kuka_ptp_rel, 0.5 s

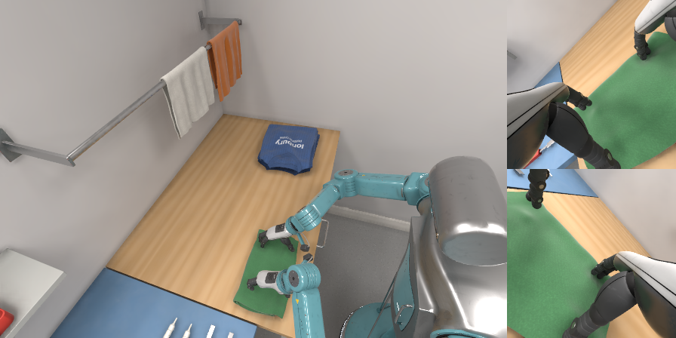R joints 75 23 -68 103 33 -88 62, 576 -61 804, -2 0 -100, 99 10 -2, 96, tips 15 -12 123, 21 103 124, 4 106 125. L joints 64 25 -50 115 27 -103 56, 551 114 836, -2 0 -100, -100 -1 2, 96, tips 16 12 123, 21 -103 125, 4 -106 125. Torso joints 179. Base. Camera 436 443 1730, 28 -66 -69, -94 -33 -6

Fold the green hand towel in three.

R: PTP_REL {A1 -0.06, A2 0.01, A3 -0.03, A4 -0.08, A5 -0.02, A6 0.10, A7 -0.02}
R: SET_index({index_x 0.5, index_y -5.5, index_z 1.5})
L: PTP_REL {A1 3.17, A2 -0.29, A3 0.93, A4 2.71, A5 3.18, A6 -4.80, A7 1.37}
